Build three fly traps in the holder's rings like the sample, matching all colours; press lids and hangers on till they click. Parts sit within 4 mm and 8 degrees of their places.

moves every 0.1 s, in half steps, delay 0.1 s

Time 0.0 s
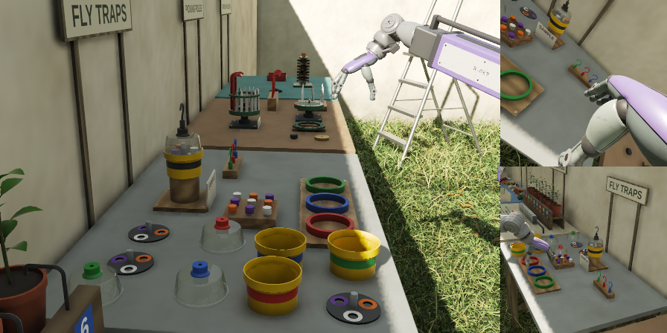C517 R578561641500600500400500504093t515490622i521603619m504605623r487605619l472601598e619517623

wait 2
Re500498500
hold
Re500496500
R501502497e501496497
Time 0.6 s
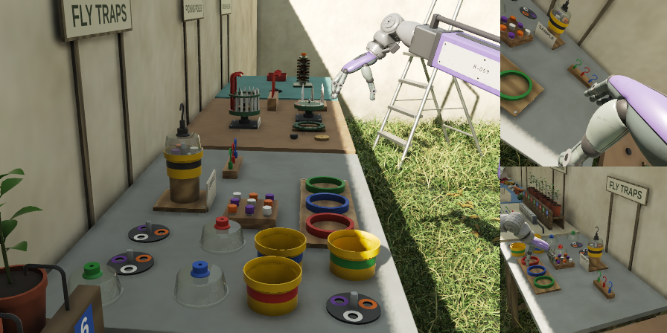C517 R578561641500600500400500504093t515490622i521603619m504605623r487605619l472601598e619517623

Re501494497
Re501494497
Re501494497
R500498500e500494500
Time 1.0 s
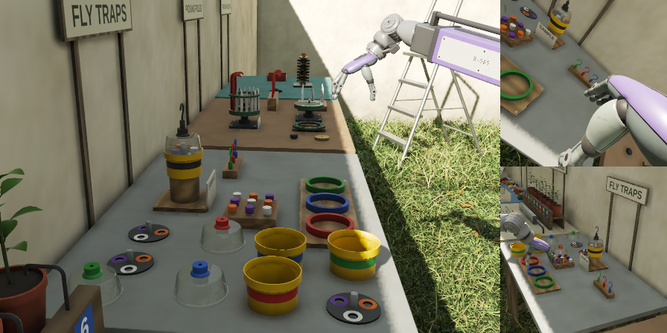C517 R578561641500600500400500504093t515490622i521603619m504605623r487605619l472601598e620515623

Re502494499
R500496500
Re502496499
hold
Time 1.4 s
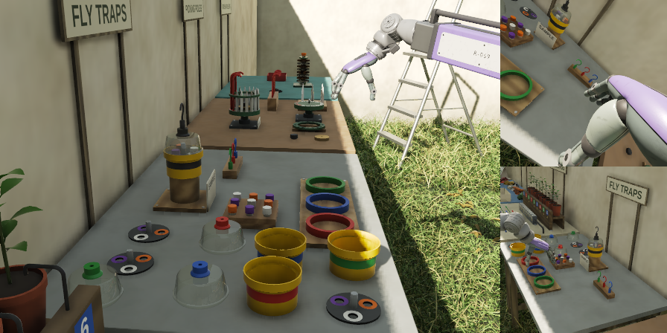C517 R578561641500600500400500504093t515490622i521603619m504605623r487605619l472601598e620515623

hold
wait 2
Rt500499500i500502499
Rt500492499i500509496m500505498r500502499
Rt499483494i500519489m500515492r500510495l499505497
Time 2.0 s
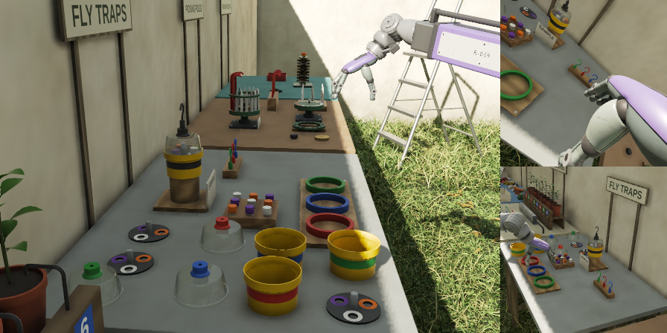C517 R578561641500600500400500504093t515489622i521604619m504605623r487605619l472601598e620514623

Rt499478487i500521485m500520486r500519488l499512491
Rt500481485i500517486m500518485r500522485l498518484
Rt500488488i500512487m500512489r500518485l497517482
Rt501495493i500505493m500508492r500508491l498511487
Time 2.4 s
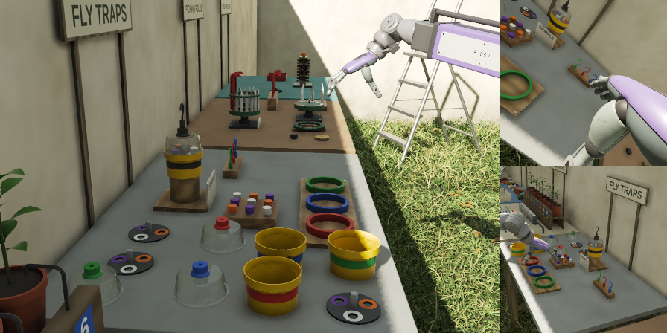C517 R578561641500600500400500504093t514466609i521627604m504626608r487626607l470616587e620514623

Rr500504495l499505493
Rl500502497
B497503500
B488510500
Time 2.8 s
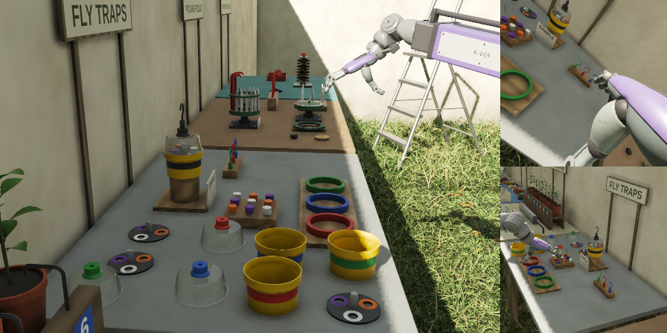C517 R578561641500600500400500504093t515463605i521631598m504632603r487632600l468624577e620514622

B477520500
B467529500
B461534500
B459535501
